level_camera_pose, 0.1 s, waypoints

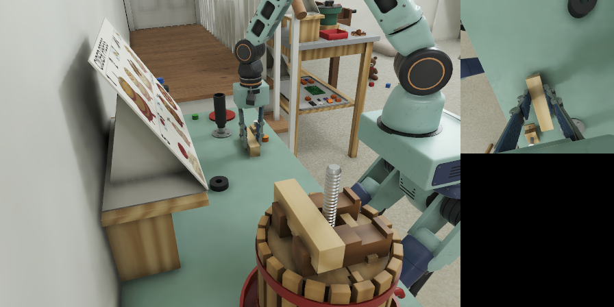R 40 516 975, -1 100 0, -98 0 -22, 31. Base. Camera 1317, -3 50 87, 100 5 0
R510629494499600500402500478031 B500500500

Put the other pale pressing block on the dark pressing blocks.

R510627494500600500403500478000
